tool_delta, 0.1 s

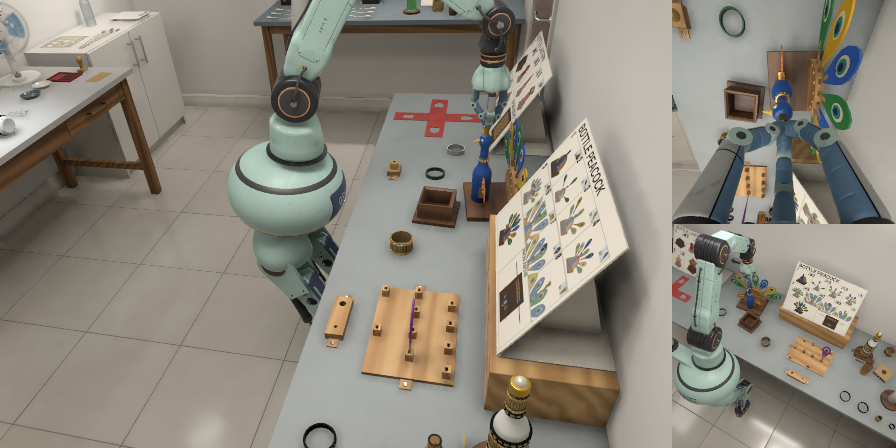R 343 616 1242, 2 100 -1, 79 -2 -62, 0, tips 0 -5 146, 5 3 146, -5 3 146. Base. Camera 1650, -4 59 81, 100 8 0

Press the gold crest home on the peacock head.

R499500505501499500542t500527480i466480467m533480467 B500500500
